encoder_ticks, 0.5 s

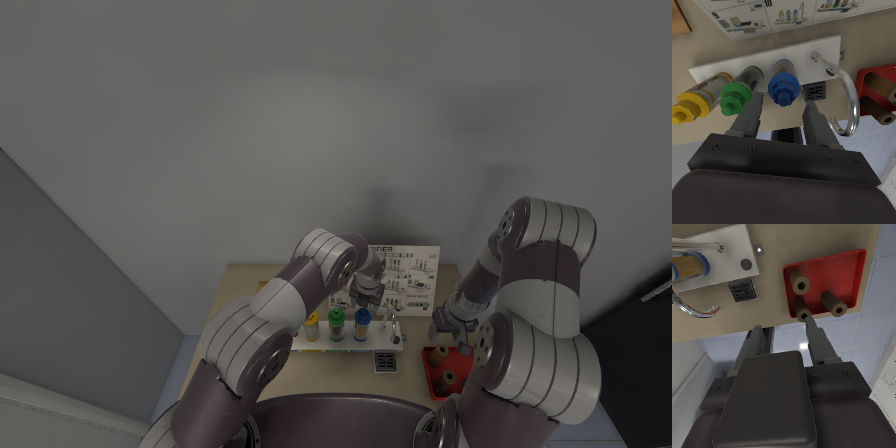R joints 23 27 31 115 -1 8 -22, 333 -303 273, 0 0 -100, 0 -100 0, 59. L joints -36 50 26 69 0 35 -165, 436 -89 242, -1 0 -100, -36 -93 0, 57. Torso joints 989. Base. Camera 25 -2 1018, 71 1 -70, 1 -100 0
2304,2350,2398,3356,2035,2137,1802,59,1635,2614,2347,2839,2052,2443,167,57,989,0,0,2048

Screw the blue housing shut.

2304,2349,2398,3356,2036,2137,1802,59,1642,2427,2399,3011,2053,2408,207,57,989,0,0,2048
